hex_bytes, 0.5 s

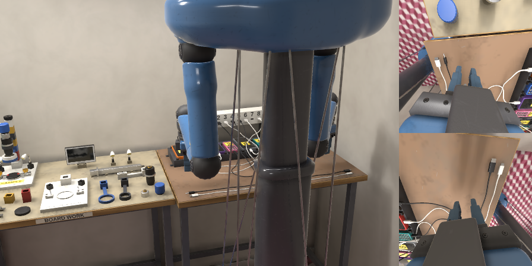R 523 702 1692, -1 100 0, 48 1 -88, 26. L -64 701 1545, 0 100 0, 2 0 100, 21. Base. Camera 1608, -1 34 94, 100 3 0

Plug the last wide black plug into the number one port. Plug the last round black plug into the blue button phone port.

AE5BA589E80881BB39B9B76E5258A68028114F1C75800800800
